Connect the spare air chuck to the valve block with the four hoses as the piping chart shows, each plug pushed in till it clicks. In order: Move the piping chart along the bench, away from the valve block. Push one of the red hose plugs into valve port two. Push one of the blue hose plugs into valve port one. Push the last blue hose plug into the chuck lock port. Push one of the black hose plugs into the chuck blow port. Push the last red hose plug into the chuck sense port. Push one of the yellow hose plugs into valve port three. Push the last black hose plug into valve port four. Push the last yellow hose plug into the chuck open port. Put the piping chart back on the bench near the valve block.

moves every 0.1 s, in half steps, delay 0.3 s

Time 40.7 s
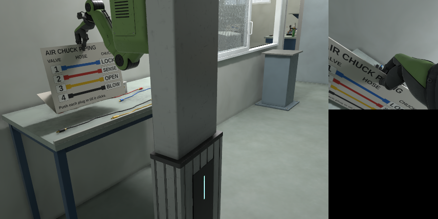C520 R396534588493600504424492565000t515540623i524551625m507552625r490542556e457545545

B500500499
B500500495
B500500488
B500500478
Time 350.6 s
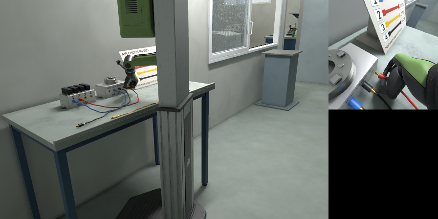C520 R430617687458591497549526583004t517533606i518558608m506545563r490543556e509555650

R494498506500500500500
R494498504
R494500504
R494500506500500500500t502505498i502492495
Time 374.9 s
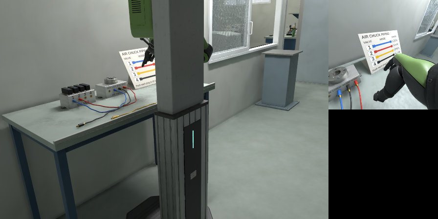C520 R461572676453588508511497599051t515502625i515592626m506544574r490541566e551553626

B464497586
B464497587
B464497586
B465497585
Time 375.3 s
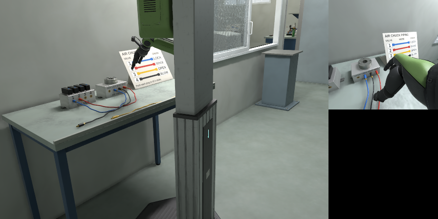C520 R447572659452588497490497599051t515502625i515592626m506544574r490541566e544553629

B466497582
B467497578
B469497574
B471497569
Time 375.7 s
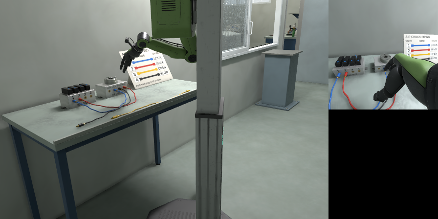C520 R434572632455588484463497593051t515502625i515592626m506544574r490541566e536553631

R500500500 B474498563
B476498556
B479498550
R500500500 B482498544
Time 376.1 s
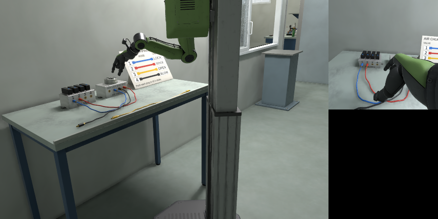C520 R429572610459588475444497583051t515502625i515592626m506544574r490541566e529553631

B486499535
B489499527
R500502500 B492499520
B496499513
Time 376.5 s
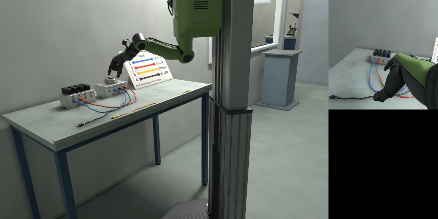C520 R429572596463588470433497574051t515502625i515592626m506544574r490541566e525553630

R501500503
hold
hold
hold
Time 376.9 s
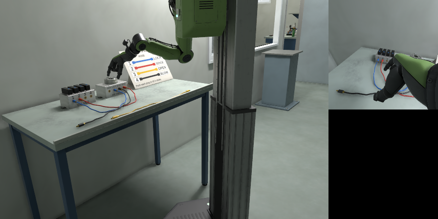C520 R430572591464588468430497571051t515502625i515592626m506544574r490541566e524553630

R501500498
hold
hold
hold
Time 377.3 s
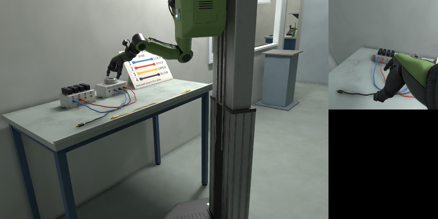C520 R429572591464588468429497571051t515502625i515592626m506544574r490541566e524552630

R500502500 B500500500
R500512500e500512500
R500526500e500526500
R501538498e500540500
R501548498e501544498
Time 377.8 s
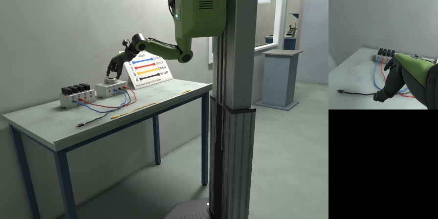C520 R429573591464588468429497571051t515502625i515592626m506544574r490541566e523552630

R501558498e504548498
R500558500e504548498
R501552498e501548498
R501546498e500546500
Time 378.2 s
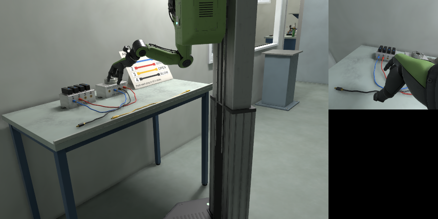C520 R429581591465588468429497571051t515502625i515592626m506544574r490541566e524559630

R501548498e501548498
R498546499e500548500
R498548499e499548497
R501548498e501548498
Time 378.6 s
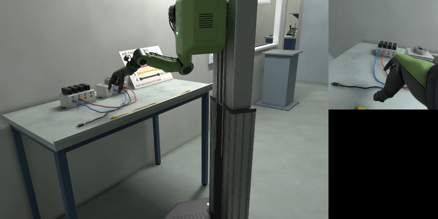C520 R430592591465588468429498571051t515502625i515592626m506544574r490541566e524570630

R501550498e503548499
R501548498e500546500
R500544500e498546499
R501536498e494546501
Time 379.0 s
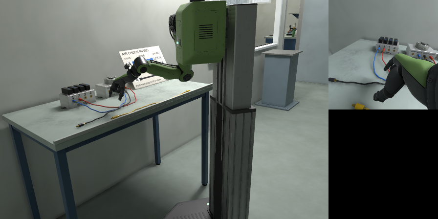C520 R430602591465588468429498571051t515502625i515592626m506544574r490541566e524580630

R501524498e496534500
hold
hold
hold
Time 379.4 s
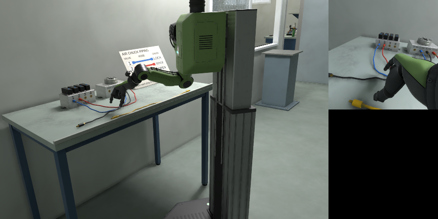C520 R430610591465588468429497571051t515502625i515592626m506544574r490541566e524589630

R500502500
hold
R498502499
R496498488503494499500
R493494477507486500500
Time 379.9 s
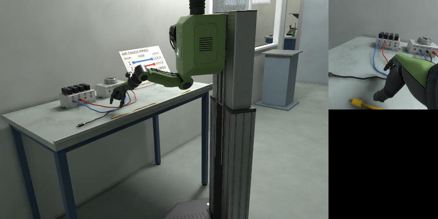C520 R430611591464588468429497571051t515502625i515592626m506544574r490541566e523591630

R490490463509478501500
R487488456512474500500
R485488453513472501500
R485490453513472501500
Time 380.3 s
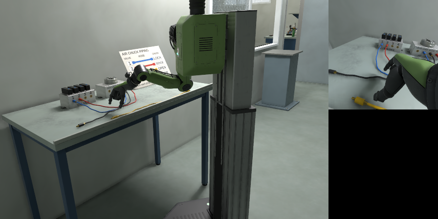C520 R429610588467589469425495566051t515502625i515592626m506544574r490541566e523593627

R486500451511472502500
R488508452511474502500
R491524469507482500500
R497532486504490498500
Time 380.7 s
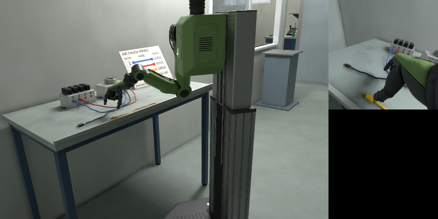C520 R426608579471591471414489550051t515502625i515592626m506544574r490541566e520600615

R499526497
hold
hold
hold
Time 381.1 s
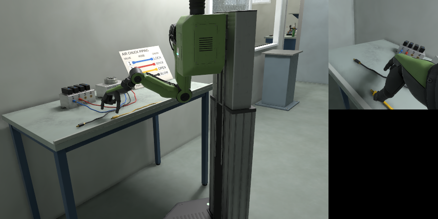C520 R424612573475593472409487539051t515502625i515592626m506544574r490541566e520604606

R503514499499500497500
R503528499
R502532501498500496500
R499526502499500497500
R491516506501502498500
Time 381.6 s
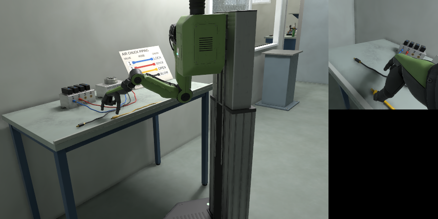C520 R424614573475593472409487539051t515502625i515592626m506544574r490541566e521604606

R484508514503502499500
R481502519503502502500
R481498519503502502500
R481498519503502502500
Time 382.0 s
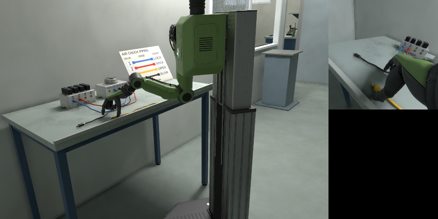C520 R424620574478593472409490539051t515502625i515592626m506544574r490541566e522604605

R482498517504504500500t499502500i500498499
R495496508500506496500t500507495i500490488
R507492500495512490500t500511488i500489485
R516492493491514487500t501511483i501490484
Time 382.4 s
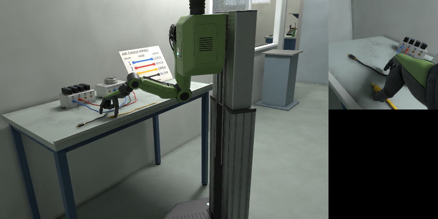C520 R420620577476594475409488541052t515501625i515592626m506544574r490541566e519603608

R517494492491514487500t501509487i502491492
R518498495492514486500t501511493i502490497
R518502495492514486500t501510498i501495500
R516504493493512484500t500504499i500495500
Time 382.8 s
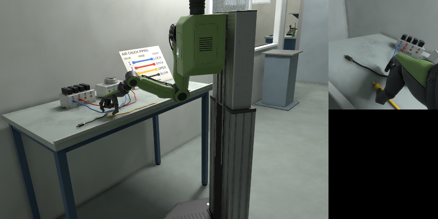C520 R421619578480594474412494547033t516513614i515579611m506544574r490541566e516603607

R516506493495512485500
R509504496496508491500i500498500
R504502498t501500500
Rt500499500i500499500
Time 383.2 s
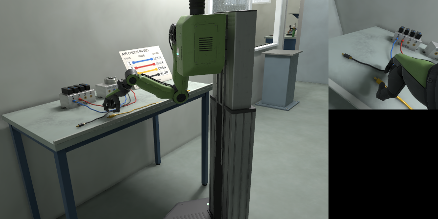C520 R425619577486595470417505555018t517524607i517570608m506544574r490541566e515604604

Rt500504499i501495498m500500499r500500499
Rt500503500i500500499m500500501r500499500
Rt500504499i500497499m500500499r500500499
R500502500500502500500t500500501i499502501m500500501r500500501
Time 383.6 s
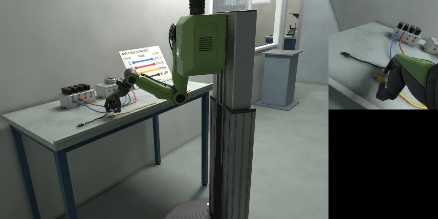C520 R426620576489595469419510558018t517523606i517568608m506544574r490541566e514604602

R502512501493508503500
R502522501488514504500i500502501
R503524502490512501500i500501500
R502520501
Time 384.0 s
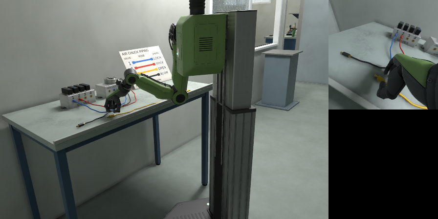C520 R426620576489594469420510559014t517526606i517567607m506544574r490540566e514604602

R500518500
R500516500
R500510500
hold
